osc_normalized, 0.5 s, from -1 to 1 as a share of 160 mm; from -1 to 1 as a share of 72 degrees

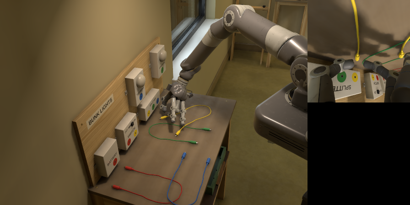R 714 61 30, 8 59 -81, -96 27 10, 23, tips 0 -24 158, 30 125 157, 0 22 160, -30 125 157. Camera -273 885 976, 66 -50 -56, -64 -76 -7

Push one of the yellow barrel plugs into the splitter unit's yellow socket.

[0.011, 0.023, -0.128, 0.005, -0.003, 0.005, 0.69, 0.000, 0.000, 0.000, 0.000, 0.000, 0.000, 0.000, 0.000, 0.000, 0.000, 0.000, 0.000]
